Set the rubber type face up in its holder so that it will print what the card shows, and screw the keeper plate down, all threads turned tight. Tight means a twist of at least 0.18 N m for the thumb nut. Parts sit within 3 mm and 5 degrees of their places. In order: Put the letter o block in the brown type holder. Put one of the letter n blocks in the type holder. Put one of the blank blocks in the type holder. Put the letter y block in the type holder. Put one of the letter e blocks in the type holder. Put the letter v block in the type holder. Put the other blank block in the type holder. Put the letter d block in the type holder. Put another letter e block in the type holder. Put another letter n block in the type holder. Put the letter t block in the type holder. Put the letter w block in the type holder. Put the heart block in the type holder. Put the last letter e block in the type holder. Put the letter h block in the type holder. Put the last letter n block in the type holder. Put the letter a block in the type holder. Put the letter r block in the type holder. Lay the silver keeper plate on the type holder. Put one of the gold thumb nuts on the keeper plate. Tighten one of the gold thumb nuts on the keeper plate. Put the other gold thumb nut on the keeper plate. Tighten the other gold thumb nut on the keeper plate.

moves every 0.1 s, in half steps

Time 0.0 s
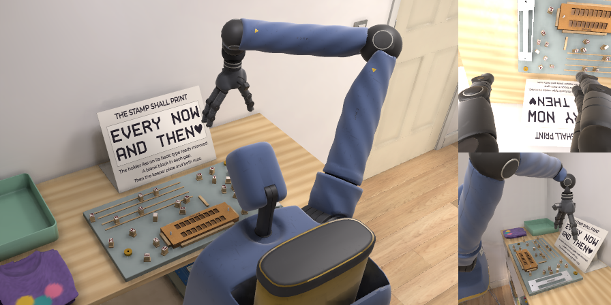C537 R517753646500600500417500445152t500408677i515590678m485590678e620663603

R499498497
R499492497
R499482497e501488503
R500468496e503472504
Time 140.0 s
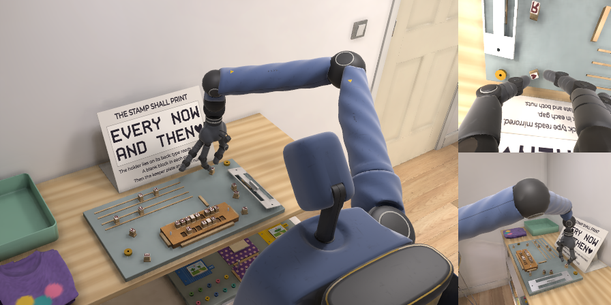C537 R504810649500600499423500436073t500480677i515525678m485626655e605693619

hold
hold
hold
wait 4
R498504504500506500500
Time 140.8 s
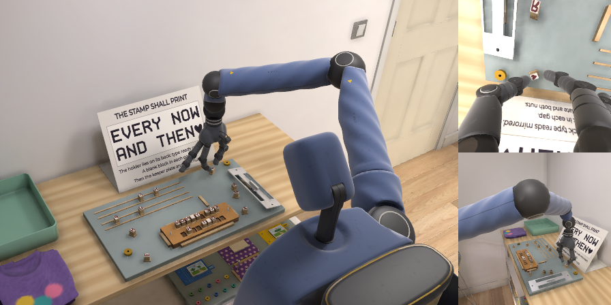C537 R504811649500600500424500435073t500480677i515525678m485626655e605693619

R495512509500510500500
R496518507500508500500
R498518499e494512503
R500514496
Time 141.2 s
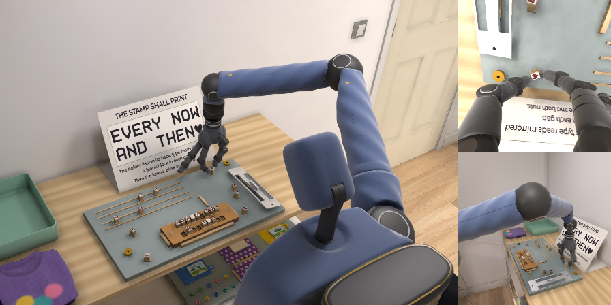C537 R503815651500600499420500440073t500480677i515525678m485626655e603695620

R498506495
R498502495
hold
R499498497
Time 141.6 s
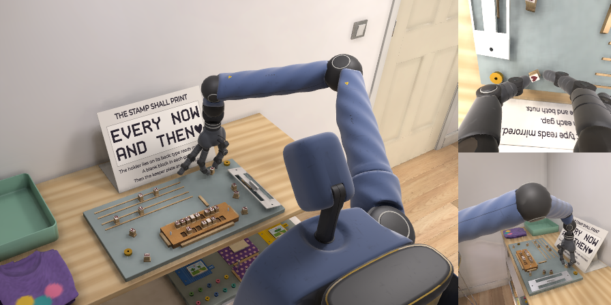C537 R503816650500600500420500440073t500480677i515525678m485626655e603696620

hold
Rt500504500i500492500
hold
Ri500491500
hold
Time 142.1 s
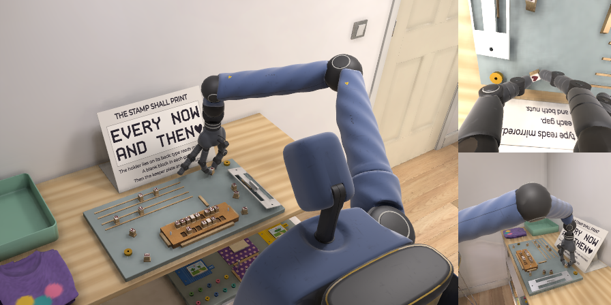C537 R503816650500600500420500440066t500483677i515518678m485626655e603696620

Ri500494500
Rt500502499i500492498
Rt500503499i500491497
Rt500504498i500491496
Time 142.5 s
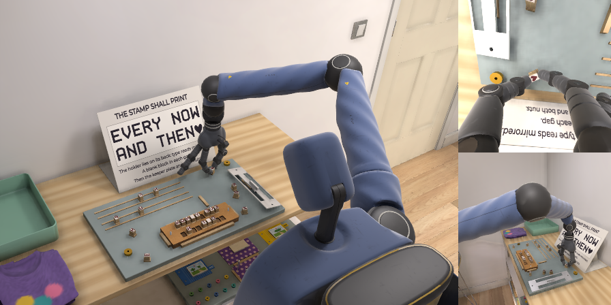C537 R503816650500600500420500440065t500483677i515515679m485626655e603696620

Rt500506498i500491496
Rt500507497
hold
hold
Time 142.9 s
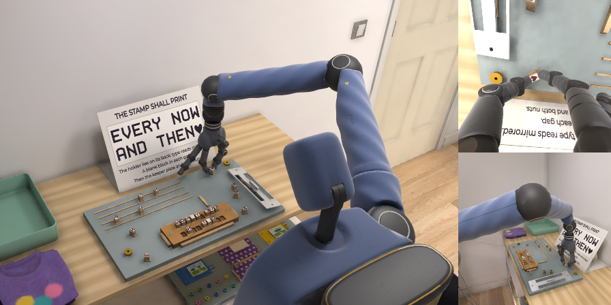C537 R503816650500600500420500440065t500483677i515515678m485626655e603696620

R499462497
R498430495
R495430479502496501500
R491454458500488500500e497472489
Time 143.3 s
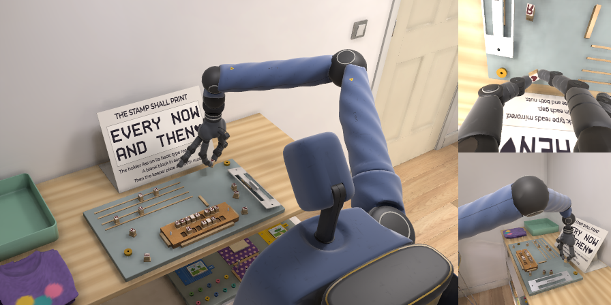C537 R502805648499600500422500438064t500483676i515515678m485626655e605691619

R483478431498478499500
R476490407499470497500
R476498395501468498500
R475498392500466500500
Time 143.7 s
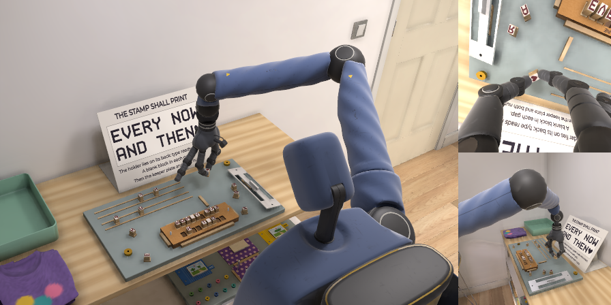C537 R498803629500600501437501422064t500483676i515515678m485626655e602686617

R475496392497466501500e476488494
R475496392497466501500e473486492
R473496392498466499500e466488491
R473498392498466499500e462492490
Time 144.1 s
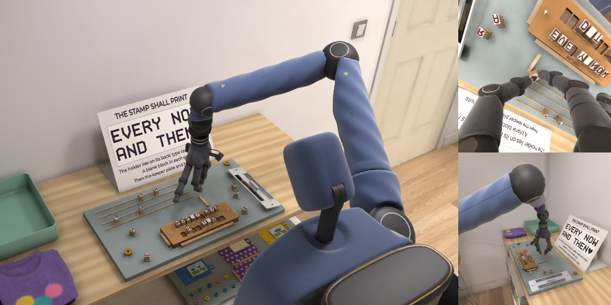C537 R492803606500600500459501409064t500483676i515515678m485626655e596683614

R475498392498466499500e459492491
R475496392497466501500e457492490
R475496392496466500500e454494488
R475498392496466500500e450492484
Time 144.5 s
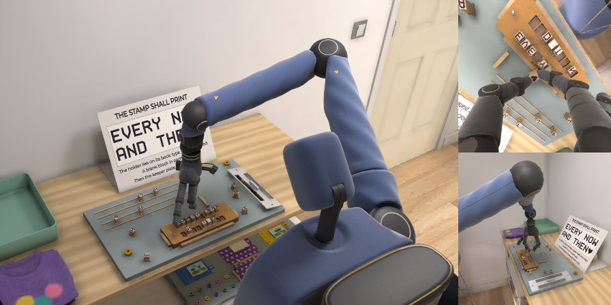C537 R487803583501600499483500402064t500483676i515515678m485626655e586679612

R475498392497466501500
R476498395498468499500
R480500411498472499500
R484502434497480501500
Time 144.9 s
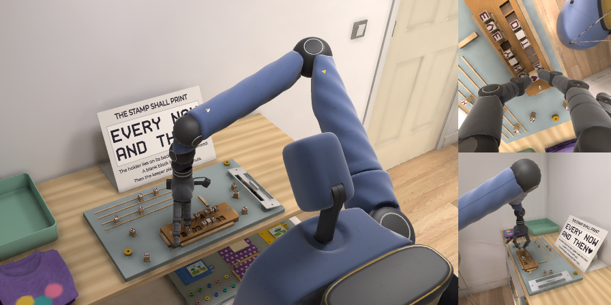C537 R482803565501600499503499400064t500483676i515515678m485626655e574677607

R492508466497490501500
R498514487
R499510497
hold
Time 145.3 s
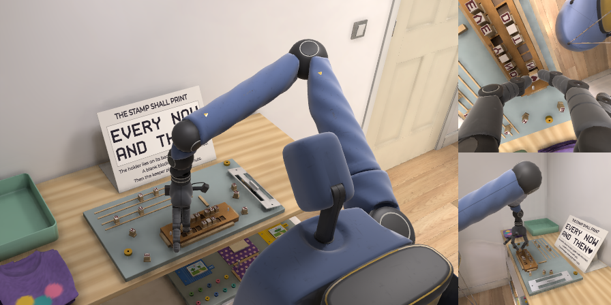C537 R481806561501600498508498400064t500483676i515515678m485626655e571679607

hold
hold
hold
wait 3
R498506499497500496500
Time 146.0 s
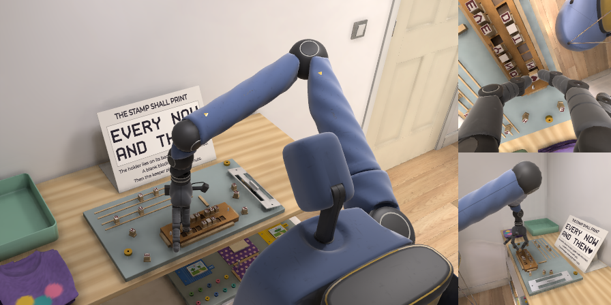C537 R481806561501600498507498400064t500483676i515515678m485626655e571679607

R498514499497500494500
R498518499496500495500
R499518497e494510503
R501512498e496504500
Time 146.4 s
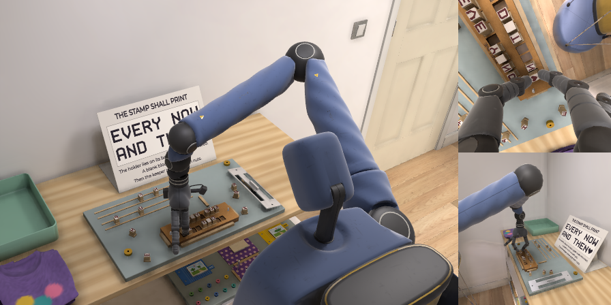C537 R481810561504600495507495400064t500483676i515515678m485626655e569681608

R499506497e497504501
R499504497e498510504
R499504497e498510504
R499504497e500510504
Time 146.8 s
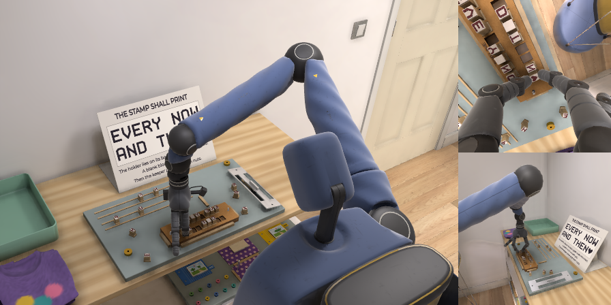C537 R481811561504600495507495400064t500484676i515515678m485626655e568682608

R499502497
R499502497
R499502497
hold
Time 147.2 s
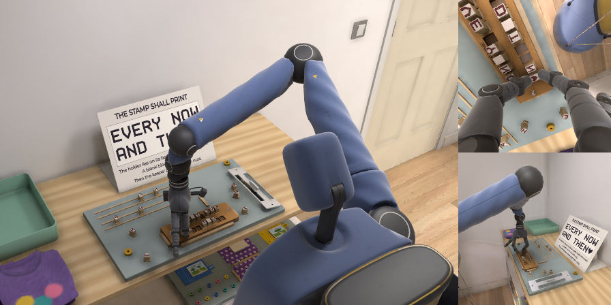C537 R481812561504600495507495400064t500484676i515515678m485626655e568683608

hold
hold
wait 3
Rt500497501i500507500
Rt500495501i500507499
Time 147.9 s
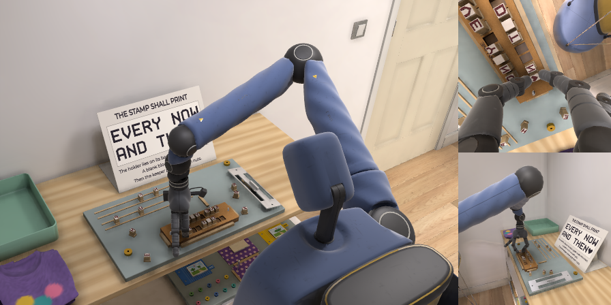C537 R481812561504600495507495400067t500483677i515518678m485626655e568683608

Rt500494501i500507499
Ri500507500
Ri500503501
Rt500502500
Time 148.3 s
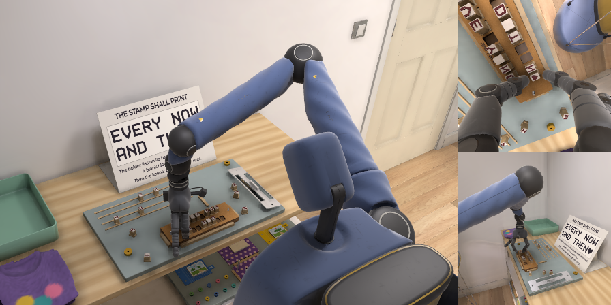C537 R481812561504600495507495400075t500478677i515525678m485626655e568683608

Rt500504500i500499501
Rt500505499i500499500
Rt500502500
hold
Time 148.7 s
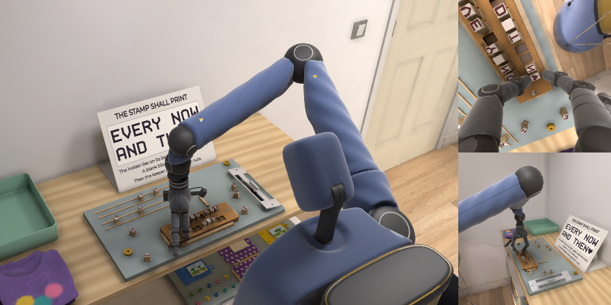C537 R481812561504600495507495400070t500482677i515524679m485626655e568683608

Ri500501500
hold
R501494498
R501478498
